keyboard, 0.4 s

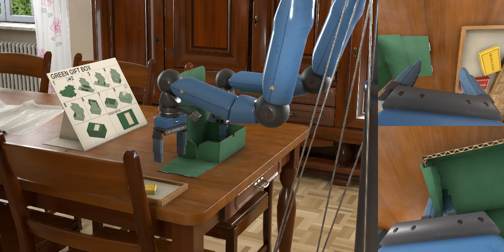R 131 622 2102, -1 100 0, -46 0 -89, 14. L -59 559 1734, -1 100 1, -64 0 -77, 94. Base. Camera 636, 0 26 97, 100 0 0

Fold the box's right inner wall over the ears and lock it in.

R> x4 L> a5 f2 s9 q4
